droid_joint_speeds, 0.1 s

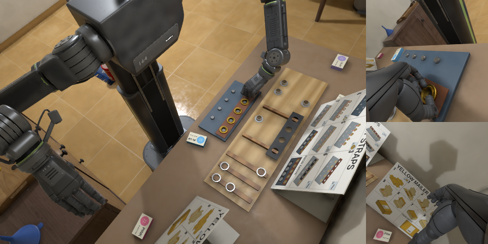R joints -67 66 95 135 88 -80 22, 327 -412 1195, 0 0 -100, 100 0 0, 81, tips 13 -10 103, 18 89 104, 3 90 105, -11 90 102, -24 88 86. L joints 55 64 -104 96 114 -46 -105, 310 262 800, 0 1 -100, 41 91 1, 10, tips 14 -23 89, 15 -54 89, 6 -37 63, -9 -34 56, -18 -33 50. Torso joints 820. Base. Camera 653 -322 1690, -46 28 -84, 72 67 -17

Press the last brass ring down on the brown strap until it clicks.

[0.00, 0.00, 0.00, 0.00, 0.00, 0.00, 0.00, 0.00, 0.000, 0.000, 0.000, 0.000, 0.000, 0.000, 0.000, 0.000, 0.000, 0.000, 0.000, 0.000, 0.000, 0.000, 0.000, 0.00, 0.00, 0.00, 0.00, 0.00, 0.00, 0.00, 0.75, 0.000, 0.000, 0.000, 0.000, 0.000, 0.000, 0.000, 0.000, 0.000, 0.000, 0.000, 0.000, 0.000, 0.000, 0.000, 0.000, 0.000, 0.000, 0.00]
